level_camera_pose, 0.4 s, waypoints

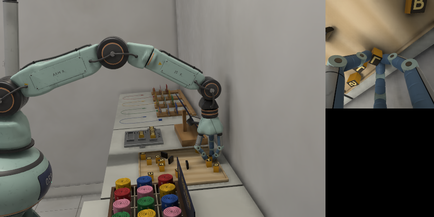R 146 496 1171, 1 100 0, 94 -1 34, 12, tips 0 -24 146, 8 5 146, -7 5 147. Base. Camera 1326, -2 25 97, 100 6 0
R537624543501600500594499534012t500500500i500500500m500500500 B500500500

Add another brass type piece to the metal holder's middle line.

R535617544501600500589499545000t500513495i497491496m502492497
